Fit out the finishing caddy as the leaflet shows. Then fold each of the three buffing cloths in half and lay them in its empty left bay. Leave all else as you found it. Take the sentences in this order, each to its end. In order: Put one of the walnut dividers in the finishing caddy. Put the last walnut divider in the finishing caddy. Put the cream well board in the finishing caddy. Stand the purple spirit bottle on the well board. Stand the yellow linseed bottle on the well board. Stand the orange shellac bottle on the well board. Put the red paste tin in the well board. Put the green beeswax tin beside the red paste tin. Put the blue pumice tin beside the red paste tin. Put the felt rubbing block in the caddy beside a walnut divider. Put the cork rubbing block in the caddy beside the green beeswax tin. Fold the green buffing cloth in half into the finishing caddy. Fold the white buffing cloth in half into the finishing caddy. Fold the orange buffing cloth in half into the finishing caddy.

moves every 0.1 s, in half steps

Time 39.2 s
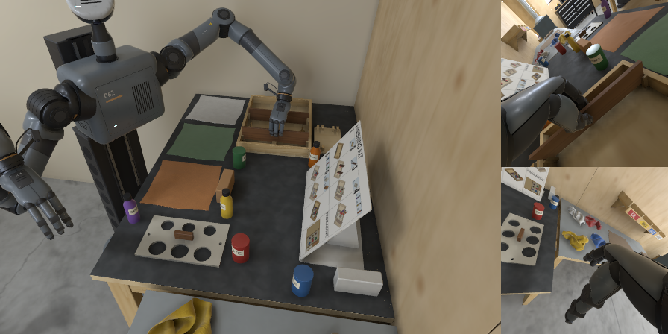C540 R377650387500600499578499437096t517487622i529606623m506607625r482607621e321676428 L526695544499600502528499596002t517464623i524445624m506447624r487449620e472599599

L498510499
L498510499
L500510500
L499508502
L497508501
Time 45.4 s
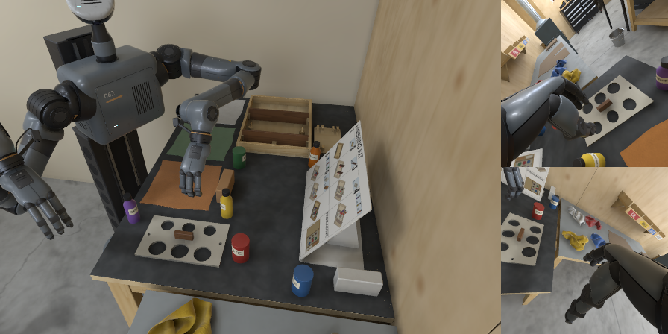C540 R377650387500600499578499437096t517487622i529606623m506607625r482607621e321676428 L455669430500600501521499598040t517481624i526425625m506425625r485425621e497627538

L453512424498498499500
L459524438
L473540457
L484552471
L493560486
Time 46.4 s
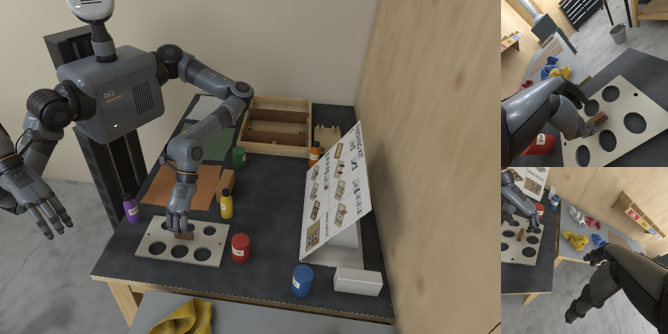C540 R377650387500600499578499437096t517487622i529606623m506607625r482607621e321676428 L446693416500600501519499598040t517481624i526425625m506425625r485425621e490640521

L501524503
L500516500
L500508500
hold
hold
L500506500
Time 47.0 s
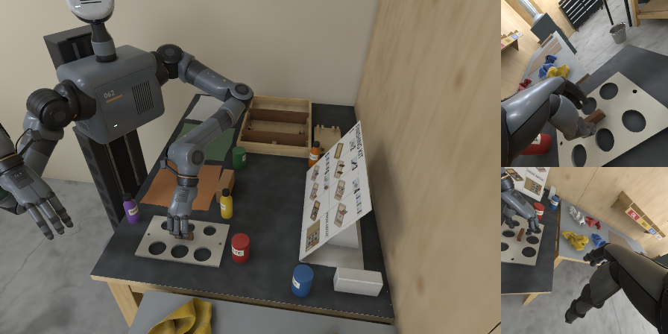C540 R377650387500600499578499437096t517487622i529606623m506607625r482607621e321676428 L446696416500600501519499598040t517481624i526425625m506425625r485425621e489642521

L501514498
L500520496497500501500
L500524496
L501526498
L501526498
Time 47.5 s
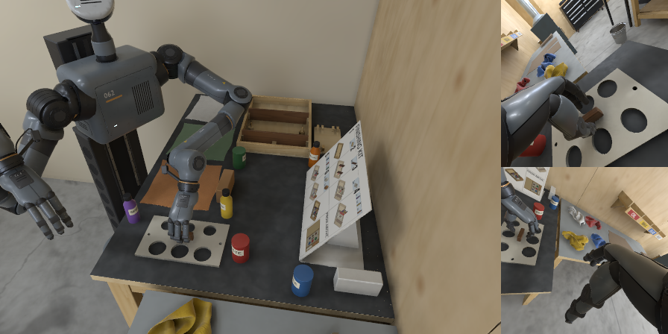C540 R377650387500600499578499437096t517487622i529606623m506607625r482607621e321676428 L446701416499600500519500598040t517481624i526425625m506425625r485425621e488645521

L501524498
L500520500
L500516500
L500512500
hold
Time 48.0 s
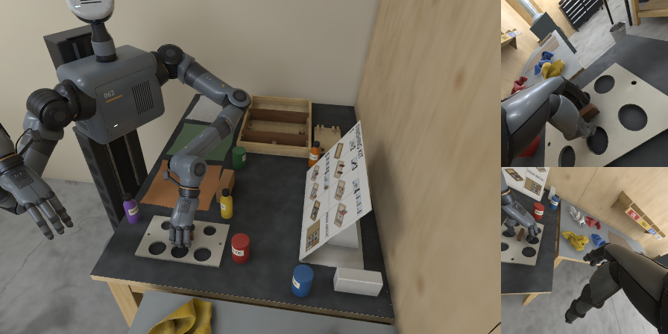C540 R377650387500600499578499437096t517487622i529606623m506607625r482607621e321676428 L446706415499600500519500598040t517481624i526425625m506425625r485425621e487648521

hold
hold
Lt500495500i500505500m500505500r501506500
hold
Lt500495500m500505500r501506500
Lt500496500i500505500m500505500r501506500
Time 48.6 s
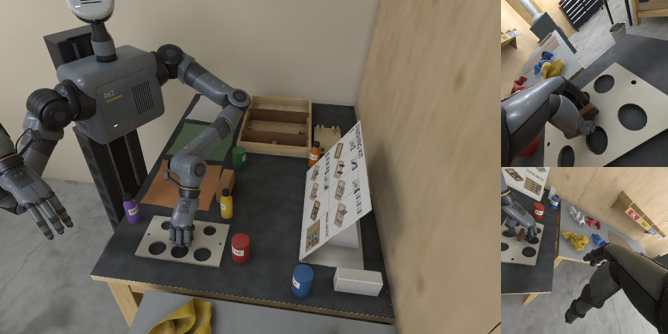C540 R377650387500600499578499437096t517487622i529606623m506607625r482607621e321676428 L446707415499600500519500598031t517477624i526430625m506430625r485431621e487648521

Lt500496500m500505500r501506500
Lt500496500i500505500m500505500r501506500
Lt500496500i500505500m500505500r501506499
Lt500496500i500505500m500505500r501506499
Lt500495500i500505500m500505500r501506500
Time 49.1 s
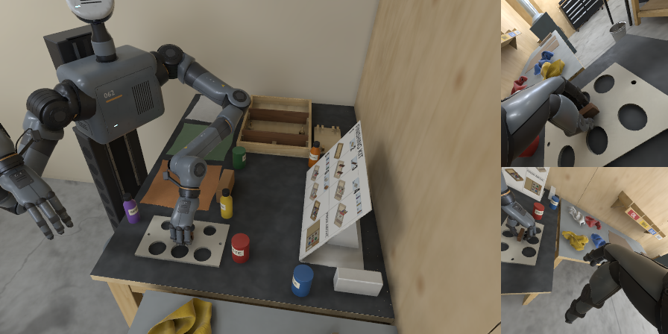C540 R377650387500600499578499437096t517487622i529606623m506607625r482607621e321676428 L446707415499600500519500598018t517472624i525437625m506437625r486440621e487648521

Lt500495500i500505500m500505500
Lt500495500i500505500m500505500r500505500
Lt500500499i500505500m500505500r500500499
Lt500497499i500501499m500501499r500502499
Lt501486496i500506498m500503498r500503499
Lt502475492i499510496m500505497
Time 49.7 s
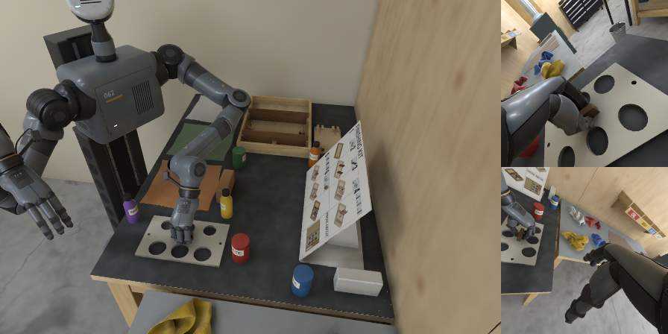C540 R377650387500600499578499437096t517487622i529606623m506607625r482607621e321676428 L446707415500600500519500598011t517469624i524442624m506442625r487443621e487648521

Lt504469488i499515494m500508496r500504499
Lr500505498
Li499515494m500509496
hold
hold
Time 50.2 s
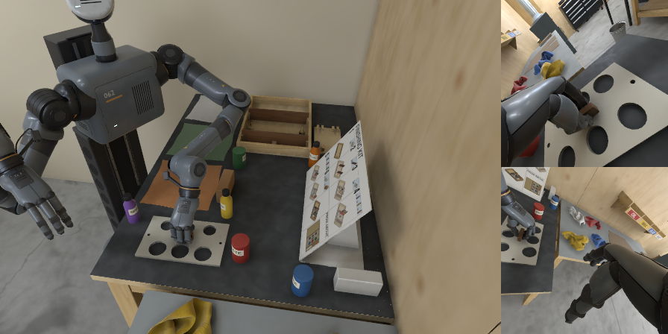C540 R377650387500600499578499437096t517487622i529606623m506607625r482607621e321676428 L446707415500600500519500598008t517467624i524442625m506443624r487444621e487648521

L500494500
L500486500
L500474500
L499466502
L499456502
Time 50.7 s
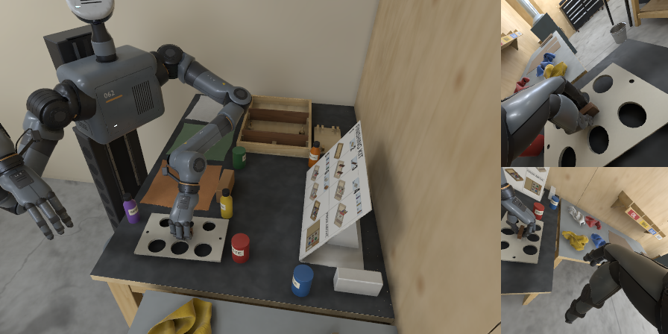C540 R377650387500600499578499437096t517487622i529606623m506607625r482607621e321676428 L446701416499600500519500598008t517467624i524442625m506443624r487444621e488646521

L500448500
L500444500e512466497
L500442500
L497440501
L499444502
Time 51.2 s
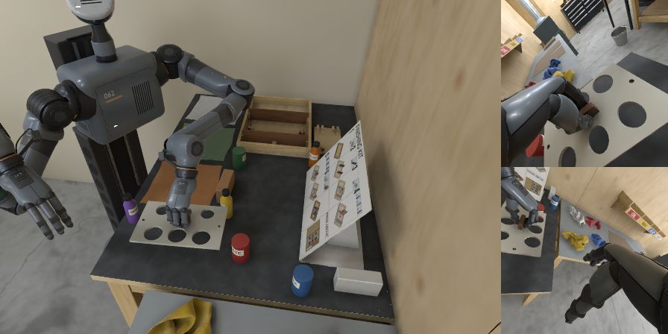C540 R377650387500600499578499437096t517487622i529606623m506607625r482607621e321676428 L446687415499600500519500598008t517467624i524442625m506443624r487444621e491638521

L500450500
L500454500
L499460502
L500466500
L500472500
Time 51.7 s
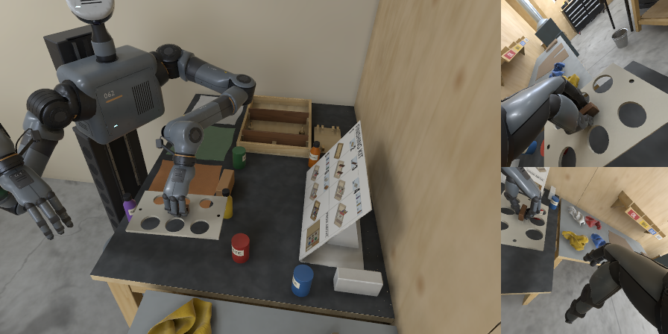C540 R377650387500600499578499437096t517487622i529606623m506607625r482607621e321676428 L446675415499600500519500598008t517467624i524442625m506443624r487444621e492633520

L500476500
L500482500
L500486500
Lt503472488i499516493
hold
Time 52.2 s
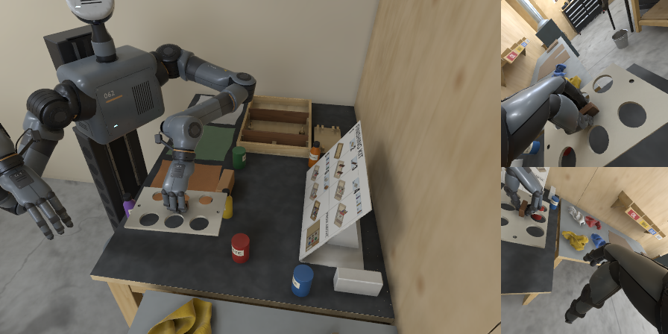C540 R377650387500600499578499437096t517487622i529606623m506607625r482607621e321676428 L446672415499600500519500598008t517467624i524442625m506443624r487444621e492631520

hold
L503498508
L509498515
L514498524
L517500531
L522500540e515492541
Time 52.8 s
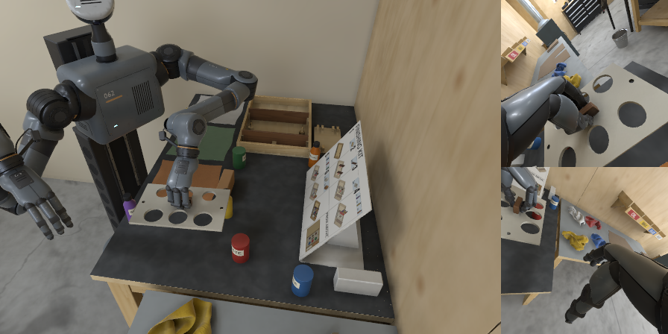C540 R377650387500600499578499437096t517487622i529606623m506607625r482607621e321676428 L448672419500600500519500598008t517467623i525442625m506443624r487444621e494631525

L525498546
L531498558500502500500
L537498564
L540498572
L542498578
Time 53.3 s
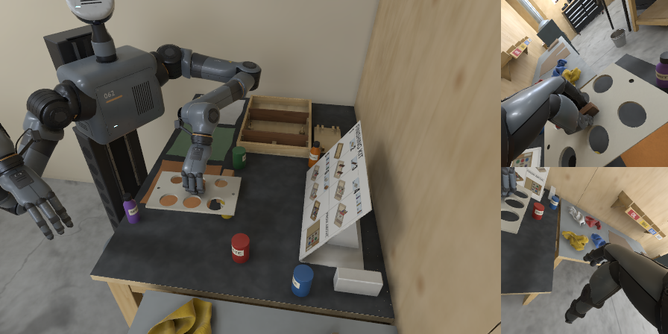C540 R377650387500600499578499437096t517487622i529606623m506607625r482607621e321676428 L458672436500600499520501598008t517467623i525442625m506443624r487444621e497629544

L544498578
L544498578502502501500e494470593
L544498578e487460593
L544498578
L546500579
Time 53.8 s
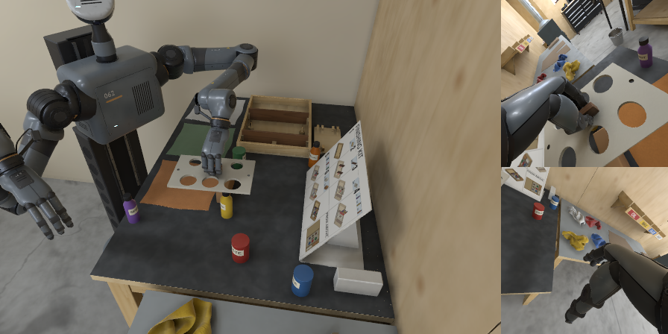C540 R377650387500600499578499437096t517487622i529606623m506607625r482607621e321676428 L469671458499600500521501598008t517467623i525442625m506443624r487444621e494621570

L546498579
L544498578
L542498578
L544500578502502501500
L546500579
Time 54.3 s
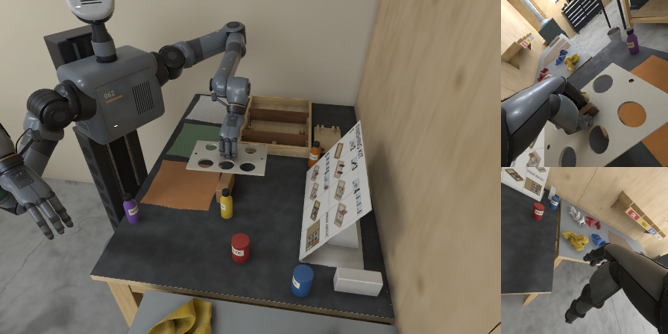C540 R377650387500600499578499437096t517487622i529606623m506607625r482607621e321676428 L481671480499600500522500598008t517467623i525442625m506443624r487444621e482607591

L546498579
L544498578
L544498578
L544498578
L543498580502502501500
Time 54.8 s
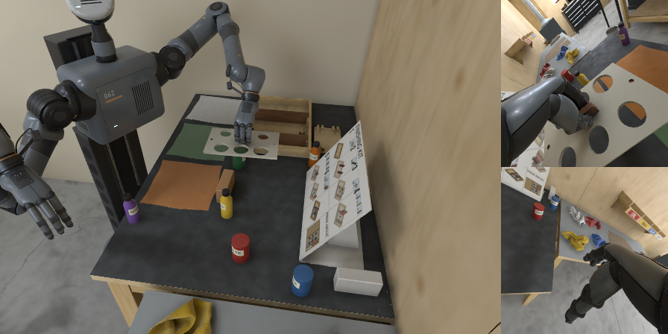C540 R377650387500600499578499437096t517487622i529606623m506607625r482607621e321676428 L493671502499600500522500598008t517467623i525442625m506443624r487444621e467592600

L543498580
L546498579
L546500579501502498500
L544500578
L544498578
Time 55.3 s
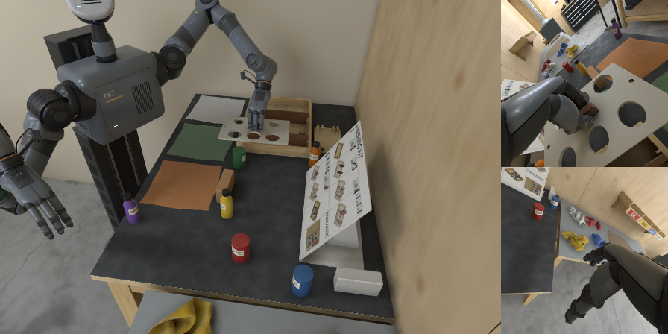C540 R377650387500600499578499437096t517487622i529606623m506607625r482607621e321676428 L505671524499600500523500597008t517467623i525442625m506443624r487444621e458586603

L544498578502502501500
L544498578
L544500578
L544500578
L542500578
